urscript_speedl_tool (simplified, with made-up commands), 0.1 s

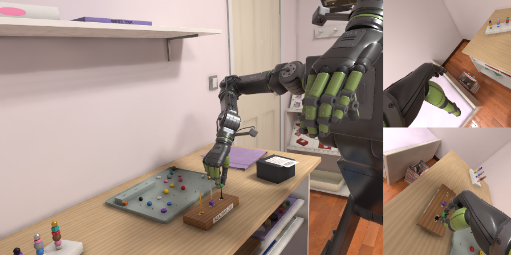R 71 424 964, 0 100 0, -60 0 -80, 5, tips 15 32 125, 16 59 126, 7 45 65, -10 43 57, -22 42 52. L 213 108 458, 0 100 0, 85 0 53, 96, tips 15 12 123, 21 -106 124, 4 -106 125, -13 -107 122, -28 -104 102. Base. Camera 511, -2 22 97, 100 7 0

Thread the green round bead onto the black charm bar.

right: speedl(in_tool([0.000, 0.000, 0.000, 0.00, 0.00, 0.00]), a=5)
right: rq_move(255)
right: set_thumb([0.004, -0.024, 0.006])
right: set_index([0.000, 0.022, 0.007])
right: set_middle([0.000, 0.000, 0.000])
right: set_ring([0.000, 0.000, 0.000])
right: set_little([0.000, 0.000, 0.000])
left: speedl(in_tool([0.000, 0.000, 0.000, 0.00, 0.00, 0.00]), a=5)
left: rq_move(0)
left: set_thumb([0.000, 0.000, 0.000])
left: set_index([0.000, 0.000, 0.000])
left: set_middle([0.000, 0.000, 0.000])
left: set_ring([0.000, 0.000, 0.000])
left: set_little([0.000, 0.000, 0.000])
set_base([0.000, 0.000, 0.00])
